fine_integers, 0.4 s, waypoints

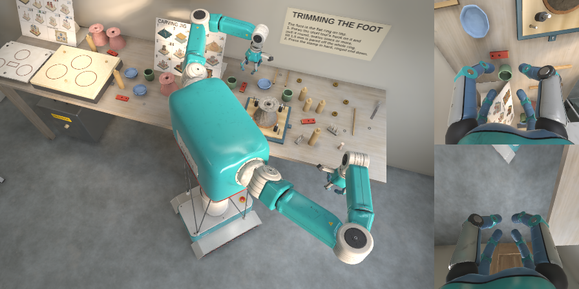R 351 -373 189, 0 0 -100, 100 -7 0, 27, tips 0 -20 123, 21 0 123, 0 20 123, -20 0 123. L 402 358 198, -9 9 -99, -14 -99 -8, 58, tips 0 35 123, 35 0 123, 0 -36 123, -36 0 123. Base. Camera -276 -544 1256, 24 46 -86, 88 -47 0
35117,-37310,18899,22937,21430,16,2716,0,-2030,12256,2060,0,12312,0,2026,12297,-2020,0,12294,40161,35766,19759,-30451,2163,1405,5763,0,3549,12332,3528,0,12337,0,-3554,12303,-3551,0,12302,0,0,0

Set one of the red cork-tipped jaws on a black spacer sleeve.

35044,-37360,18932,22950,21445,113,2735,0,-2005,12256,2007,0,12304,0,1995,12296,-1988,0,12292,40358,39840,12593,-30396,1950,1382,5758,0,3558,12330,3539,0,12331,0,-3577,12374,-3575,0,12373,-26,1,0
